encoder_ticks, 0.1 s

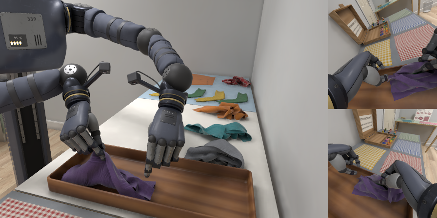R joints 50 9 -68 94 0 -97 125, 598 12 104, 46 32 -83, 62 -79 3, 0, tips 12 44 125, 16 54 126, 6 45 63, -10 43 56, -22 42 51. L joints 78 22 -90 51 113 -42 -24, 702 67 98, -8 -24 -97, -74 67 -10, 10, tips 16 -29 124, 15 -64 125, 6 -44 74, -10 -40 66, -21 -39 60. Torso joints 658. Base. Camera 1056 -220 401, -69 64 -34, 67 74 4
2614,2155,1278,3121,2044,940,3470,0,12,44,125,16,54,126,6,45,63,-10,43,56,-22,42,51,2932,2295,1024,2628,3336,1572,1779,10,16,-29,124,15,-64,125,6,-44,74,-10,-40,66,-21,-39,60,658,0,0,2048

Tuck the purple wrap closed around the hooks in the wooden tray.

2612,2136,1273,3111,2035,933,3474,0,17,65,117,20,34,118,6,45,63,-11,42,56,-21,41,51,2932,2295,1024,2628,3336,1572,1779,10,16,-29,124,15,-64,125,6,-44,74,-10,-40,66,-21,-39,60,658,0,0,2048
